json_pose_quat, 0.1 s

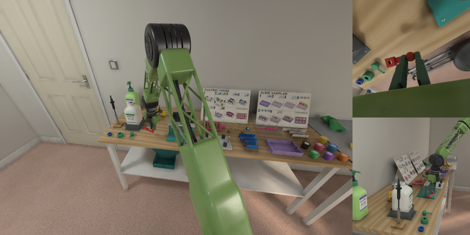R 836 180 99, 6 1 -100, -66 -75 -5, 18. Base. Head -12 33. Camera 27 176 718, 82 -17 -54, -21 -98 0
{"arm": {"position": [0.836, 0.180, 0.099], "rotation": [0.014, -0.934, 0.355, -0.029], "gripper": 0.018}, "base": [0.000, 0.000, 0.000], "head": [-0.209, 0.576]}

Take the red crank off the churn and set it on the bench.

{"arm": {"position": [0.833, 0.171, 0.092], "rotation": [-0.017, -0.935, 0.342, -0.094], "gripper": 0.000}, "head": [-0.207, 0.576]}
